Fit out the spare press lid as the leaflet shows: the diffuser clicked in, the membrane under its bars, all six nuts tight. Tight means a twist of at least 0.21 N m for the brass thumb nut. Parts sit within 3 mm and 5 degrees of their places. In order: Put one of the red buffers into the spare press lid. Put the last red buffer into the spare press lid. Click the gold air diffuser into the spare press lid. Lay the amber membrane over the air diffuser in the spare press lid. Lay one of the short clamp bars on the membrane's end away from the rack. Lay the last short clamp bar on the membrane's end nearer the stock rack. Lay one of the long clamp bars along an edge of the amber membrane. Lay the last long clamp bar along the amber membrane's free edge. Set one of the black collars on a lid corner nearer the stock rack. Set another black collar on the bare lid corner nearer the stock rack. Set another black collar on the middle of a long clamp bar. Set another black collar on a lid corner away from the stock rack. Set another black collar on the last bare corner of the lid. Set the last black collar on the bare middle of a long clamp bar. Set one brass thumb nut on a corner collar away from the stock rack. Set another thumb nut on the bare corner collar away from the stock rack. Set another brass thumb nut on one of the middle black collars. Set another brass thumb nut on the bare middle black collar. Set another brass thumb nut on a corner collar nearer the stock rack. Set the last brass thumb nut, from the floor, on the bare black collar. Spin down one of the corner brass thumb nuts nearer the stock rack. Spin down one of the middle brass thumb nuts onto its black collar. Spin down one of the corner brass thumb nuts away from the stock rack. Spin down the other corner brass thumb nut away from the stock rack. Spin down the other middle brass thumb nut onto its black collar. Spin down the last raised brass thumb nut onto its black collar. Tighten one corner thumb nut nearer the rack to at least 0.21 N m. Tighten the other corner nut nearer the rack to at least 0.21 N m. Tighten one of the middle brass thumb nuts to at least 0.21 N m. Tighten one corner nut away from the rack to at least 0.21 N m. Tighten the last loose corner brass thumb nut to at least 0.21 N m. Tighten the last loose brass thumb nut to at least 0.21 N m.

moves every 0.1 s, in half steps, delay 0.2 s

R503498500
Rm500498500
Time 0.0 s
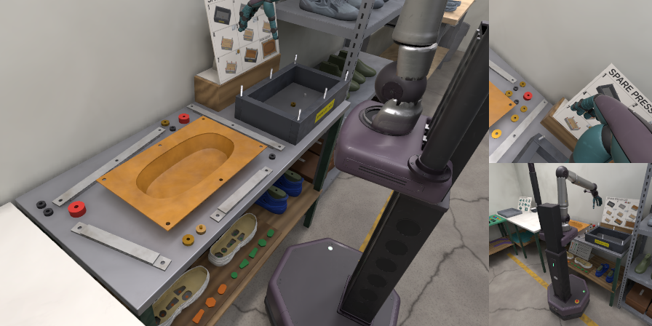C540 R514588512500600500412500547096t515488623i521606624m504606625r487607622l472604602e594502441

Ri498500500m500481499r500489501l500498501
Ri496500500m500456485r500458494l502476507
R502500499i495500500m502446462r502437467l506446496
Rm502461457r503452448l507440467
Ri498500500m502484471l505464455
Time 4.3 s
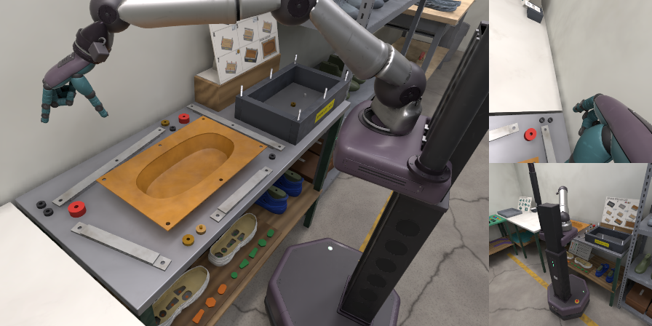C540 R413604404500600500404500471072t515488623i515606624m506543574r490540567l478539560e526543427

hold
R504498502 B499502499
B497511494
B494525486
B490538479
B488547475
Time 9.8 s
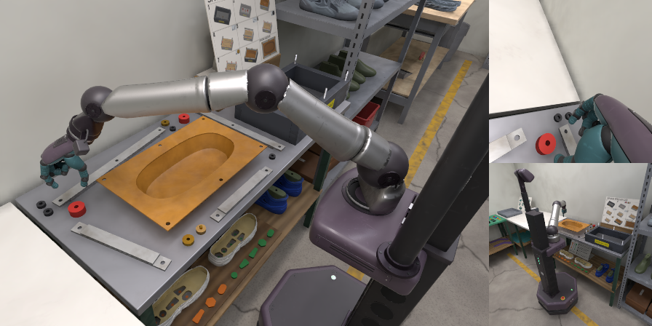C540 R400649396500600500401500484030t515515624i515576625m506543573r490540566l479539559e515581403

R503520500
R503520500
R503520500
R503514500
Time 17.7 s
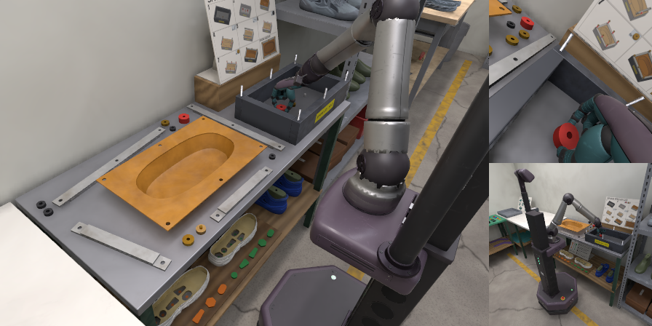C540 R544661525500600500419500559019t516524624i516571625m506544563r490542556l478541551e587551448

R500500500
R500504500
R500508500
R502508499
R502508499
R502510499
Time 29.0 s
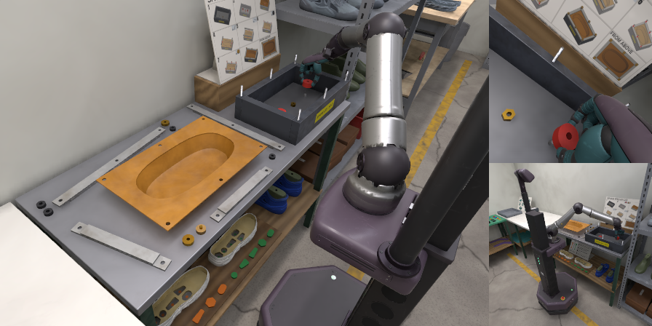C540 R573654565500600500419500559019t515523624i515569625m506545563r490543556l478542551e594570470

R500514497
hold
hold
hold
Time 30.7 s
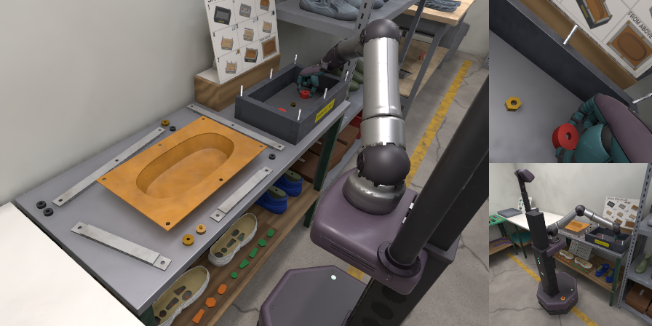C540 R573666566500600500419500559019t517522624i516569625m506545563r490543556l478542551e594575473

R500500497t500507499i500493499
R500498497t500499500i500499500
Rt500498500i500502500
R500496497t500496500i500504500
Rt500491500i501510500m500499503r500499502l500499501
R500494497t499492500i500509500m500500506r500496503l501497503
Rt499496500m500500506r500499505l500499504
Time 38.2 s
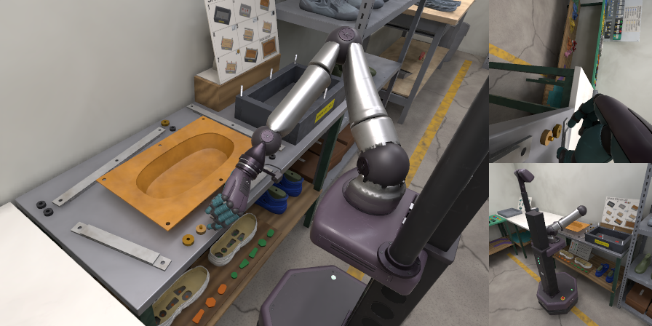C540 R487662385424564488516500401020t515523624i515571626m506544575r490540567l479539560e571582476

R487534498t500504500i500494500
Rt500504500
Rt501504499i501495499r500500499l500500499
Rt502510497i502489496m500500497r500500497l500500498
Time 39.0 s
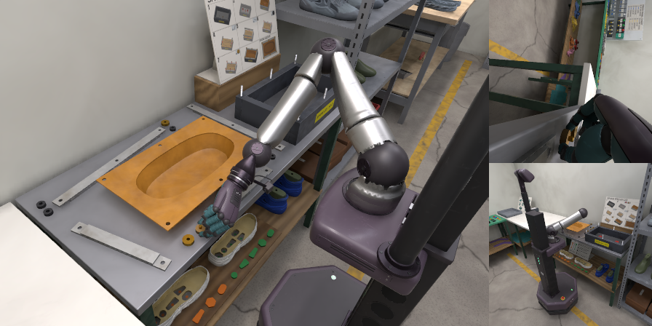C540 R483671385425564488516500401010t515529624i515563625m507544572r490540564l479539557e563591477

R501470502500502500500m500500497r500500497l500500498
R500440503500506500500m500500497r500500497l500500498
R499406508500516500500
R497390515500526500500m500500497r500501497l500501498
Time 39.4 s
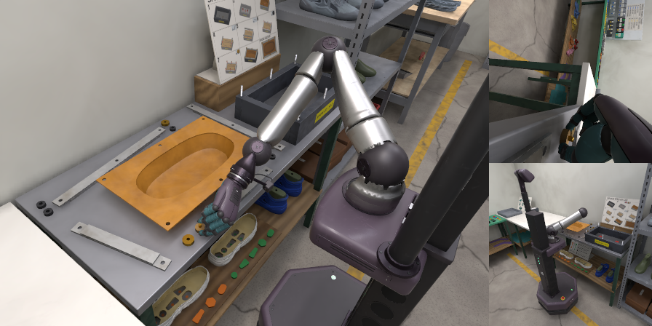C540 R483668385424565488515500401010t515529624i516563625m507544568r490540560l479539555e563589477

R493398529498536501500
R488420544498542501500m500500497l500501498
R481452561500544503500m500501498r499501499l500501499
R474474572501546502500
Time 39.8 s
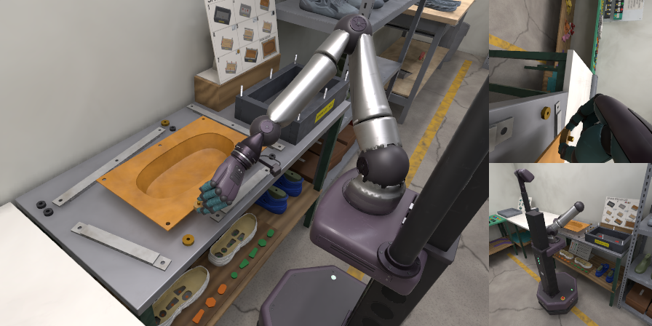C540 R482651389424565501499500400010t515529624i516563625m507544565r491541557l479540552e574572469

R474490577501546502500
R472494579500546500500m500500499r500502499e510466465
R472496579500546500500e501470467
R471496580500546500500e494470463
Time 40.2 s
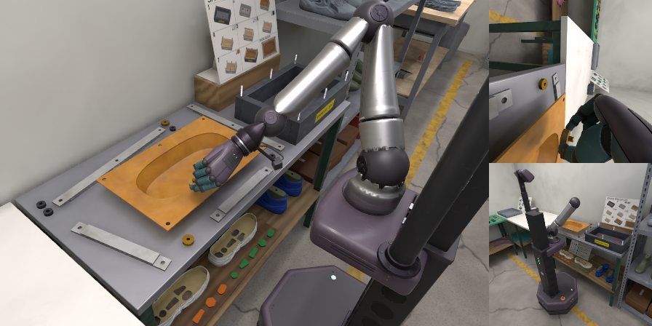C540 R477646403427564522471500404010t515529624i516563625m507545563r490542556l478541551e581561461

R471496580501546502500e488466455
R472496579501546502500
R472496579501546502500
R472496579501546502500
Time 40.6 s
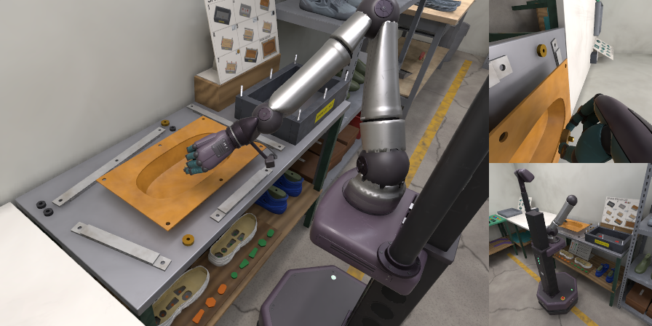C540 R472646418436565541446500416010t515529624i516563625m507545562r490543556l478541551e580556455

R474498577500544500500
R474498575500544500500e464482457
R476498573500546500500e462488461
R477498572500546500500t503517495e459494467
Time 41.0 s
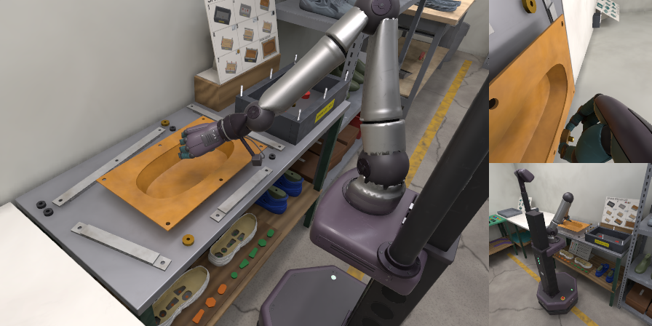C540 R468646432449565557425500434010t515529624i516563625m507545562r490543556l478541551e575551446

R479498571503546500500e458498475
R480498569503546500500
R482502568500546500500
R481502567500544500500
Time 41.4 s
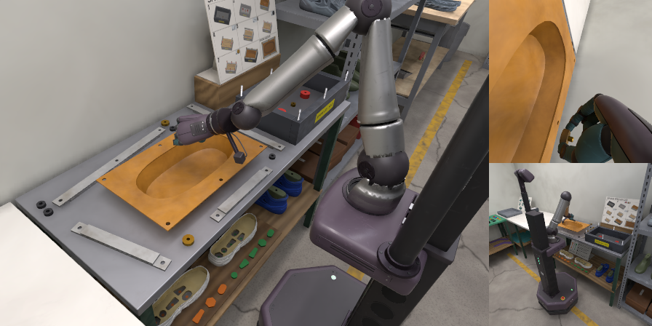C540 R464646446467564569409500458010t516529624i516563625m507545562r490543556l478541551e568550440

R481504567500544500500
R481502567500546500500
R482502568500546500500
R483502567500546500500e450534516
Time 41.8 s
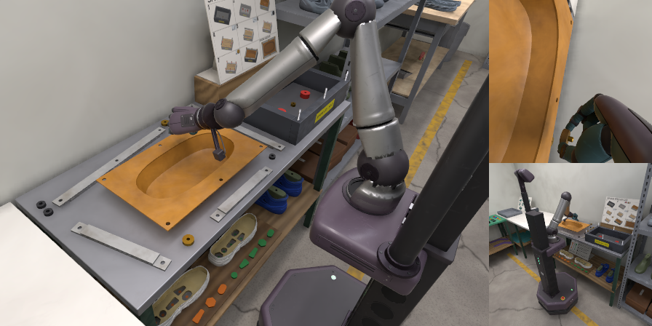C540 R461647458488565575401500484010t516529624i516563625m507545562r490543556l478541551e560552439

R483502567502544499500
R483504570503544500500
R480502569501544502500
R480502569501546502500
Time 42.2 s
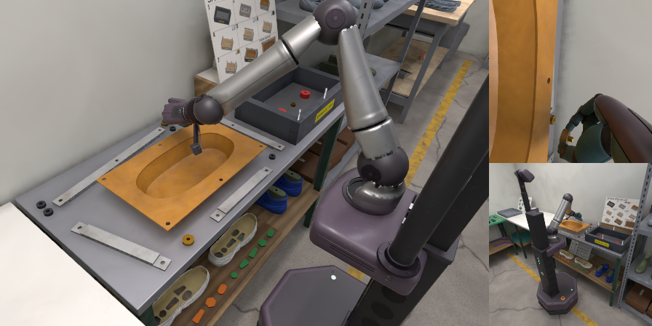C540 R458647471509565576401500512010t516529624i516563625m507545562r490543556l478541551e552557442

R482502571500546500500
R483502570500546500500
R482502571500544500500
R482504571501544502500
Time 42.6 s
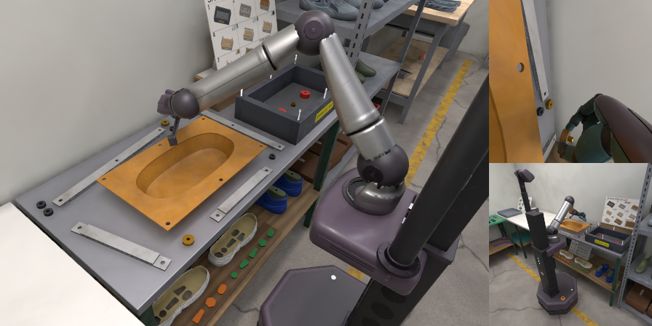C540 R455648483530564570408500539010t516529624i516563625m507545562r490543556l478541551e542565444

R483508572500544500500
R484520571500544500500
R486550567502538499500
R490580559503532500500
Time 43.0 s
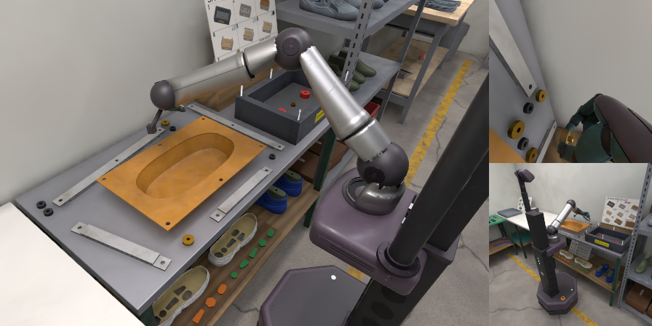C540 R452649495548565559422500563010t516529624i516563625m507545562r490543556l478541551e533576446

R495590544503522500500
R499580530501514502500
R501550517
hold
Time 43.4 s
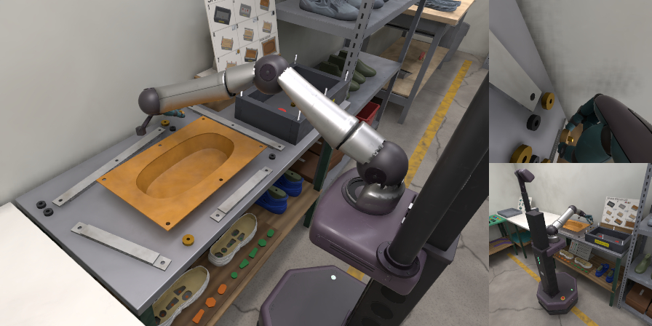C540 R450663504559564549436500576010t516529624i516563625m507545562r490543556l478541551e522593447

hold
hold
R503496500494500508500
R503496503486500517500
R505494506480500525500
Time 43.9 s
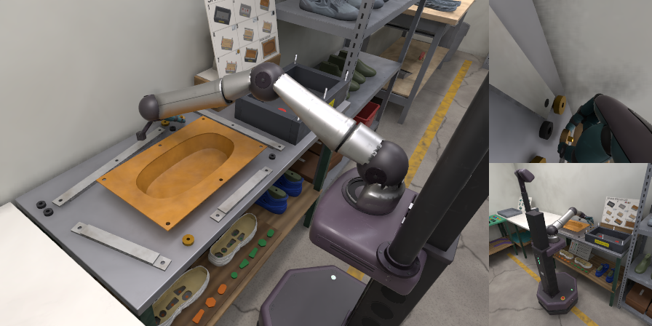C540 R450667506559564548437500578010t516529624i516563625m507545562r490543556l478541551e520599447

R506494508475500532500
R506490508472500535500
R507490505470500536500
R508490503470500536500
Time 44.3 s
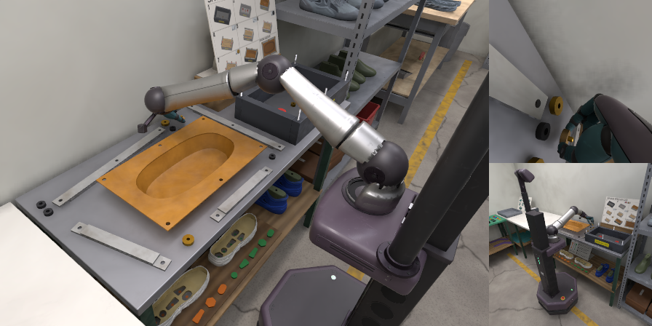C540 R450667506550576541437500578010t516529624i516563625m507545562r490543556l478541551e525594452

R510492505470500536500
R510492505470500536500
R508492506470500536500
R510494505470500536500
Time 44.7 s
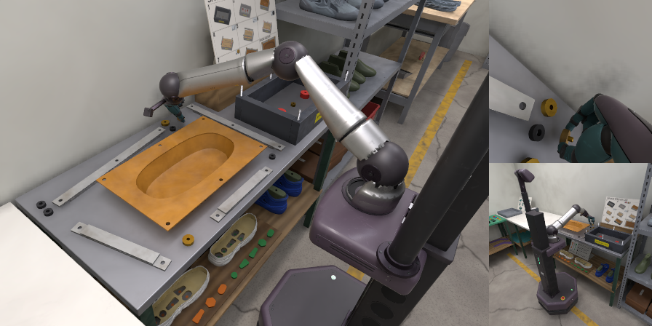C540 R450667507532591526437500578010t516529624i516563625m507545562r490543556l478541551e536588459

R510494505470500539500
R510496505470500539500
R508498506470500536500
R508502506470500536500
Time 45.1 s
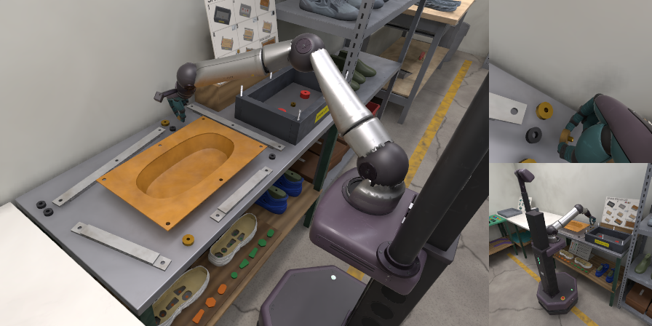C540 R451666507511599509437500578010t516529624i516563625m507545562r490543556l478541551e547585466

R510504505470500536500
R510504505470500536500
R508504503470500536500
R508504506470500536500
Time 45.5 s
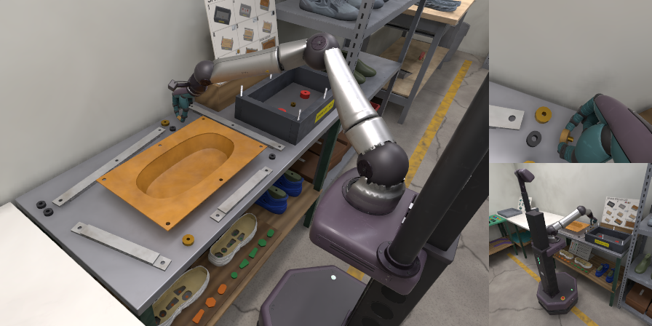C540 R451667507489599491437500578010t516529624i516563625m507545562r490543556l478541551e558587474

R508506503470500536500
R510506505472500535500
R508506503473500533500
R505504503478500529500t501518494i502484495
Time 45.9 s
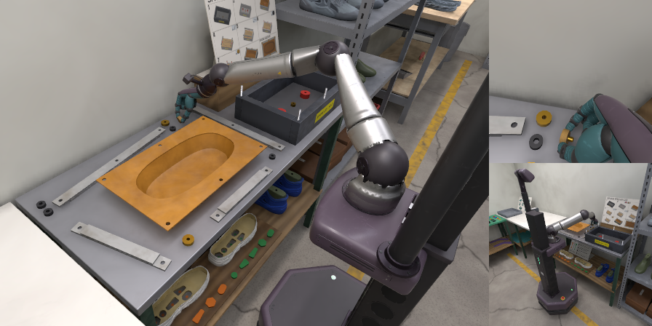C540 R451668508468591473437501577010t516529624i516563625m507545562r490543556l478541551e570595481

R504502502483500523500
R503500500489500515500
hold
hold
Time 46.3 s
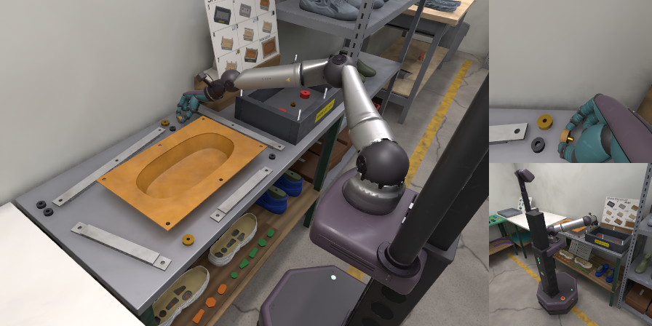C540 R452668508453579461437500577009t516530624i515564625m507545562r490543556l478541551e578607486

hold
R502498499
hold
R502498499503500497500
R502500499505500496500
R500502497t501516495
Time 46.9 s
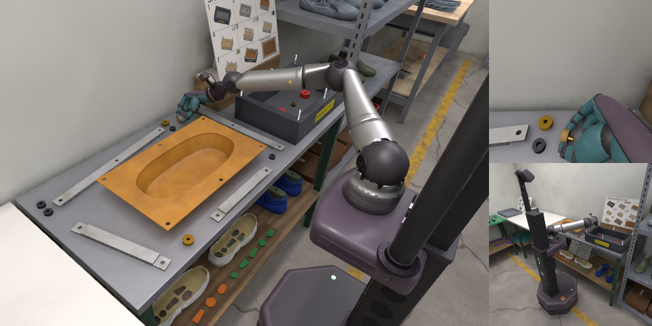C540 R452668508450576459437500577009t516530624i515564625m507545562r490543556l478541551e580609487

R500506497
hold
hold
hold
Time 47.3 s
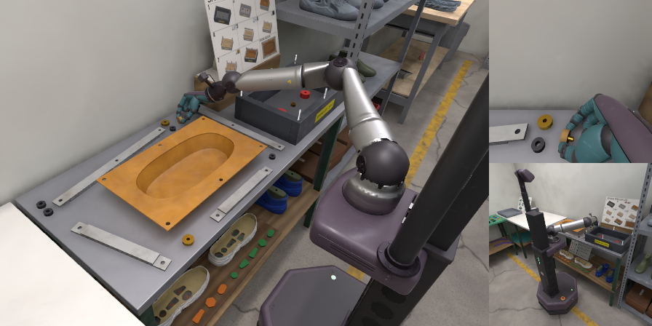C540 R452669508451578461437500577009t516530624i515564625m507545562r490543556l478541551e579608487

R502502499500500497500t500508498i501491498
R502500499503500495500t499500500i500499500
R500500497505500493500t500498500i500502500
R500500497506500492500t500496500i500504500
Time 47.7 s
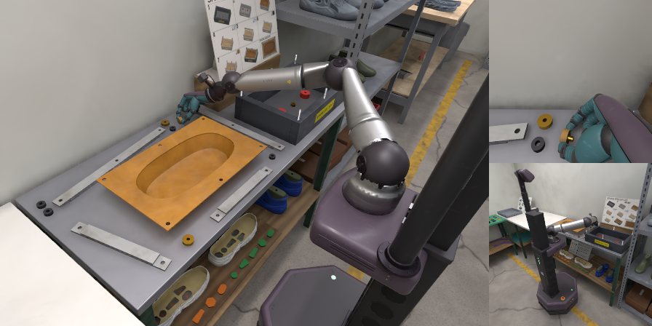C540 R452669508452578461437500577010t516529624i515565626m507545562r490543556l478541551e579608487

R499500496513500484500t500493500i500508500m500500502r500499502l500499502
R496496495520500475500t499493500m500499507r500496504l500499504
R494494492527500469500t499496500i500503500m500498508r500499504l500499503
R494492492528500468500m500499507r500499503l501499505
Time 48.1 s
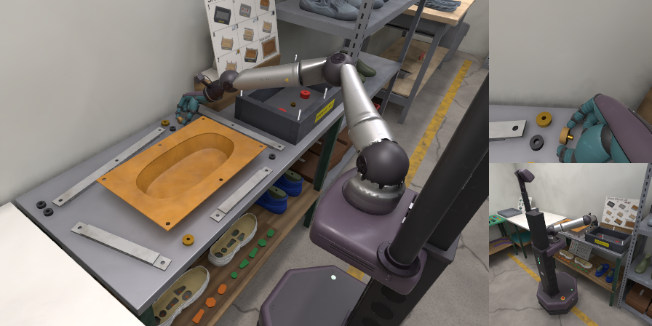C540 R452670508458584465437500577019t516523624i515571626m507545564r490542557l478541552e576604486

R495494494528500465500m499500505
R495494494528500465500r500500502l501499504
R495494494528500465500r500500502l500500502
R495496494528500465500r500500502
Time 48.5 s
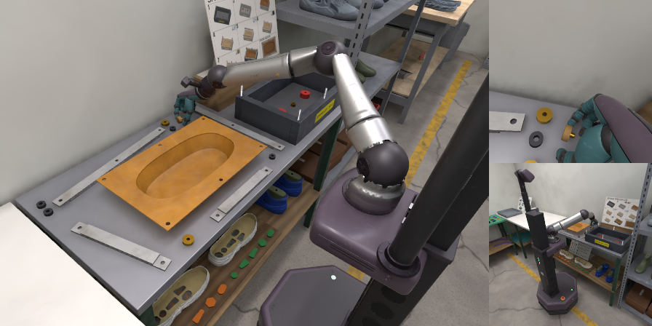C540 R451670507476595480437500577022t515521624i515573626m506543573r490541561l479539558e566593480

R495496494530500464500r500500502
R494498492530500467500m500500501r500500502
R494498492530500467500r500500502
R495498494528500465500
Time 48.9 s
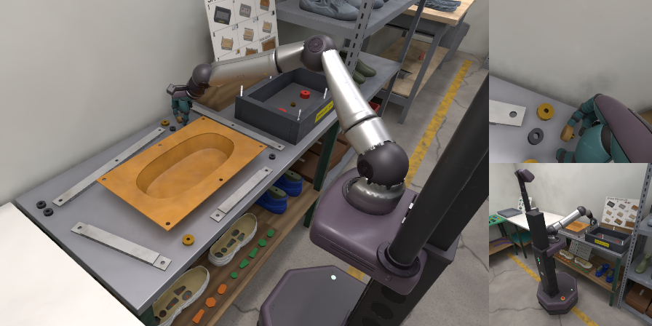C540 R451670507497600497437501577022t515521624i515573626m506543573r490541564l478539559e555588473

R495500494530500464500
R496500493528500465500r500500501
R496502493528500465500
R495502494528500465500
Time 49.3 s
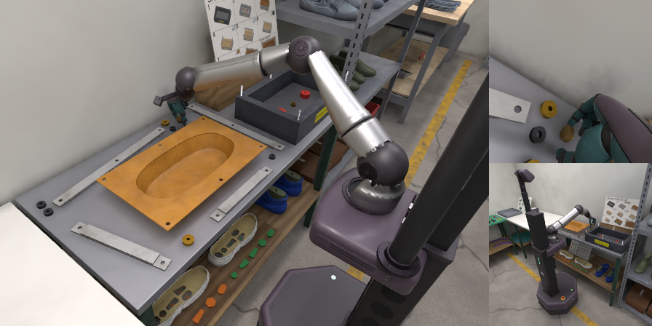C540 R450669507518597514437500577022t515521624i515573626m506543574r490541565l478539559e544587466

R495502494528500465500
R495502494530500467500
R498502494530500467500
R496502495530500467500
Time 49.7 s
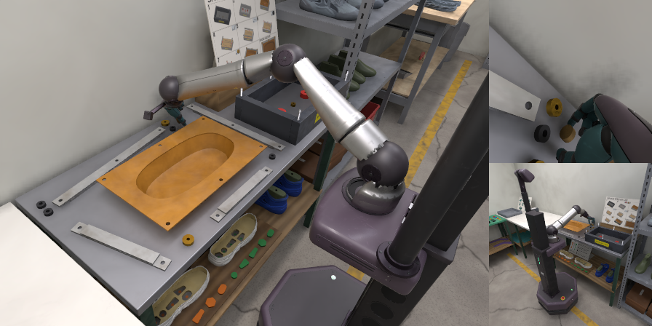C540 R450670507538588530437501577022t515521624i515573626m506543574r490540566l478539559e534590459

R496504495528500465500
R498504494527500467500
R499502496519500476500
hold
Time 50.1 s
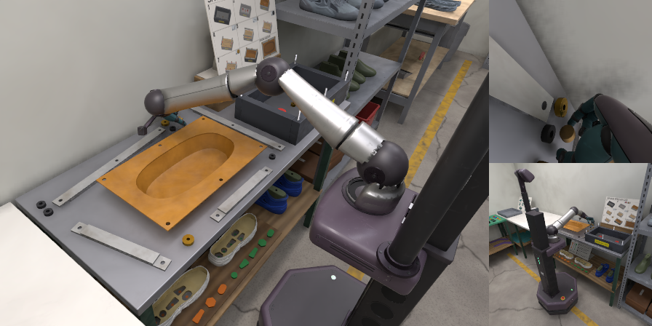C540 R450670506554572544437500578022t515521624i515573626m506543574r490540566l478539559e524596451

hold
hold
hold
R501498502501498502500
R500498503501496502500t500506500i500493499
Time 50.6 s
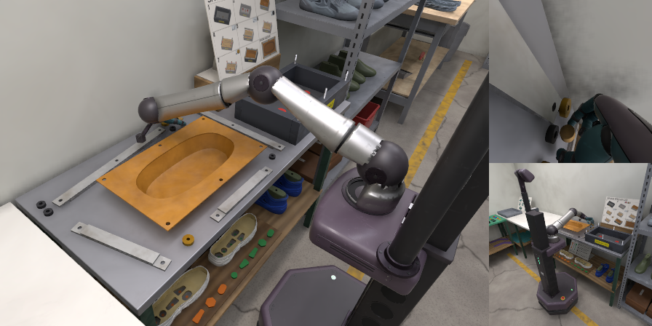C540 R450670506560564548437500578022t515521624i515573626m506543574r490540566l478539559e519601447

R498498504500494500500t500512500
R498500504500494500500t500510500i500494500
Rt500504500i500496500
Ri500497499
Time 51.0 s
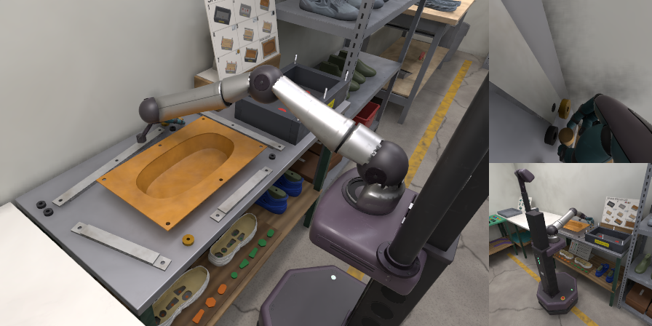C540 R449670507558564550435500576012t515528624i515567625m506543574r490540566l478539559e520600448

Rt501508497i501491497m500501498r500500498l501500499
Rt502515495i502486496m500500497r500500497l501500497
Rt502516495i502485496m500500497r500500497
R501498502t502516495m500500497r500500497l501500497
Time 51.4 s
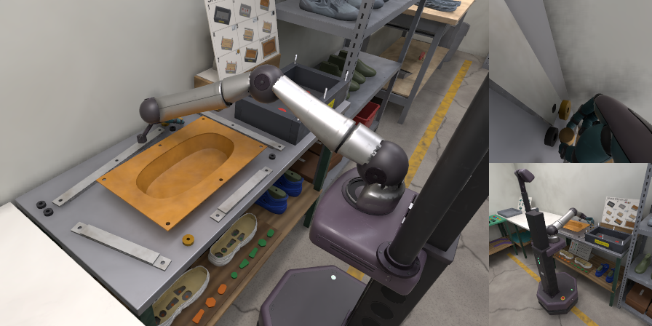C540 R449670507558564551434500575010t515530624i515566625m506544573r490540565l479539559e520600448

Rm500500497r500500497
Ri502485495m500500497r500500497l500500498
Rm500500497r500500497l500500498
Re493494485
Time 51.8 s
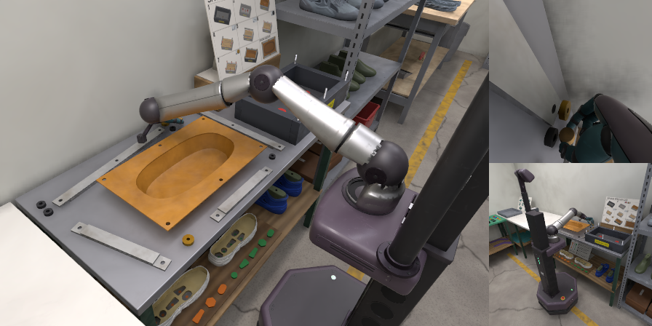C540 R449670507558564551434500575009t515530624i515565625m506543569r490540561l479539555e520600448

Rm500500497r500501497l500501498e488488474
Re486486468
Re488488468
R506490498500498500500m500501498r499501499l500501499e491480471
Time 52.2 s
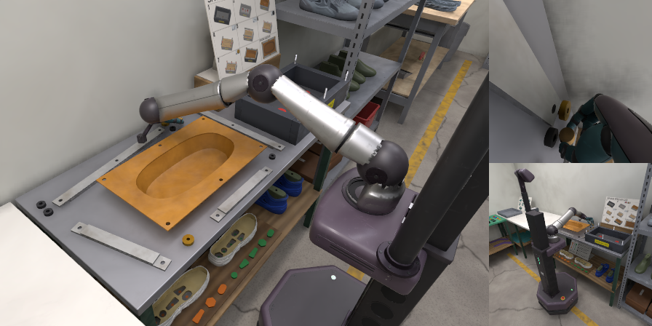C540 R449670507558564551434500575009t515530624i515565625m506544565r491541558l479540553e519599446

R513464494500496500500e506458479
R523438491502490499500
R540424485504478499500m500501499r500501499l500501499
R551428480504468502500
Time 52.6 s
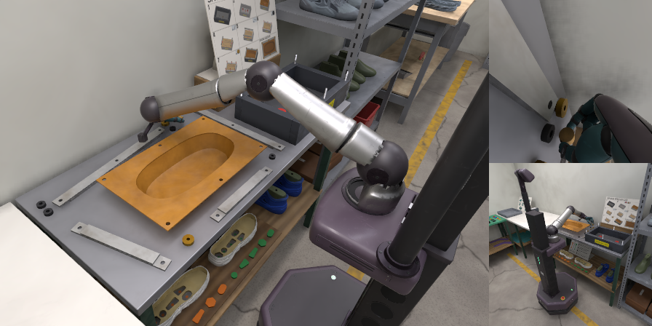C540 R449667506557564552433500574009t515530624i515565625m506544563r490542557l478541552e518595441

R557434475502460506500
R561440477499458511500
R567442477495458515500
R574442476491458518500
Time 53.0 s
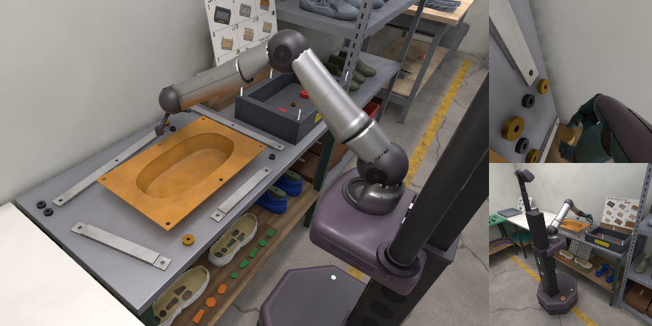C540 R457654503544563564419497559010t515530624i515565625m506545562r490542556l478542551e529575439

R586440474486462520500
R597442475480464523500
R610446478474470525500
R615452481470476523500
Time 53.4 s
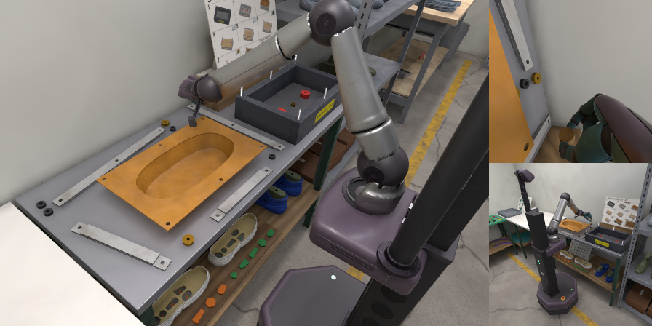C540 R469644499520570568408490538010t515530624i515565625m506545562r490542556l478542551e549555435

R616458488466482521500
R614464495463488518500
R611470507460494518500
R609474520459500517500
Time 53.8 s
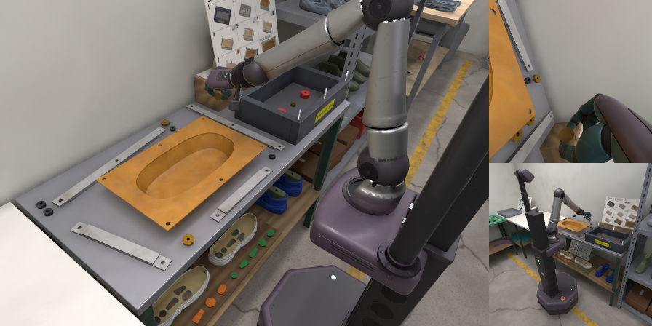C540 R488636496500583556405482526010t515530624i515565625m506545562r490542556l478542551e572543426

R604478535456504516500
R594484543455504515500
R586490548455506515500
R580494550455506515500
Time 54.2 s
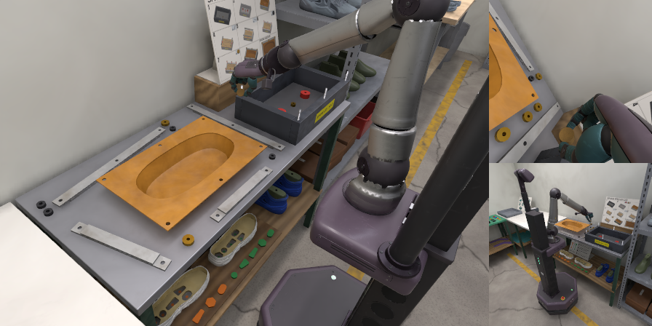C540 R506633498490594534407479531010t515530624i515565625m506545562r490542556l478542551e585540420

R574498553454504513500
R569504554454502513500
R565508555454500513500
R562512557455498512500
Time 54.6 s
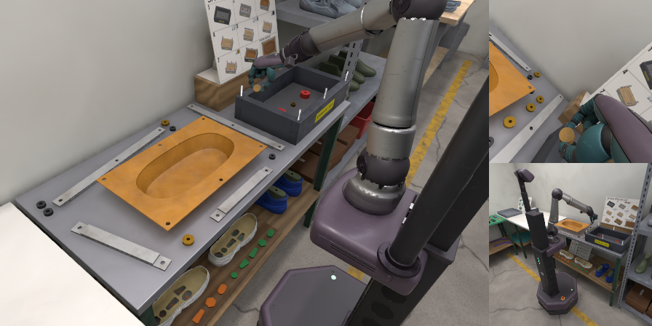C540 R519632506483598507410481539010t515530624i515565625m506545562r490542556l478542551e587541425

R559516560455496512500
R558520561455494512500
R559524563457492511500
R559524566455488509500
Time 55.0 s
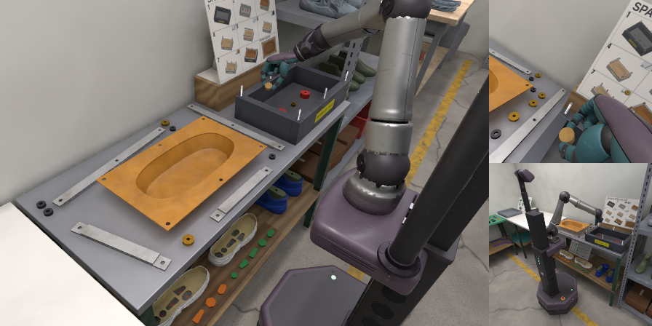C540 R530634515475595479410486542010t515530624i515565625m506545562r490542556l478542551e589547441

R558530568457486505500
R560538570456484501500
R558550571462486498500
R558562571468488496500
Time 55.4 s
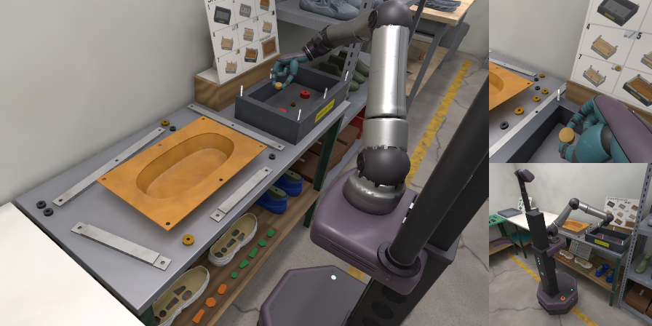C540 R540639527473584453408493539010t515530624i515565625m506545562r490542556l478542551e592561461

R550566562480496496500
R541562552490502498500
R526540530498504501500
hold
